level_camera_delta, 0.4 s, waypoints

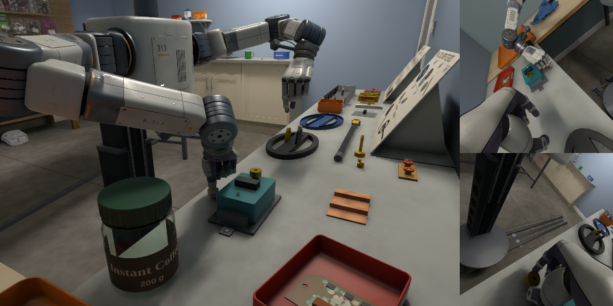R -41 330 625, 0 100 0, 0 0 100, 12, tips 15 26 124, 16 63 125, 7 44 69, -9 40 61, -21 40 56. L 175 181 861, 0 100 0, 47 0 88, 21, tips 15 -22 124, 15 -72 125, 7 -43 74, -10 -41 66, -21 -39 60. Camera 354, 0 35 93, 100 1 0

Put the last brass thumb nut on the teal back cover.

R500447500500455500488t501511497i501489497m500500497r500501496l500501497 L500500500500500500501t500501500i500500500m500500500r500500499l500500500
